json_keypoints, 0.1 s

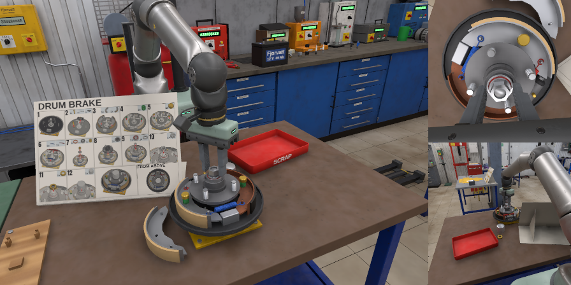R 710 20 146, 0 0 -100, -82 -57 0, 36. Camera 1232 -169 487, -84 31 -44, 37 93 -6
{"arm": {"points": [710.6, 19.7, 265.7, 733.3, 35.5, 145.6, 687.2, 3.6, 145.8]}}

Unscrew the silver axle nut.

{"arm": {"points": [709.5, 19.3, 265.8, 737.9, 23.0, 146.0, 682.4, 15.2, 145.7]}}
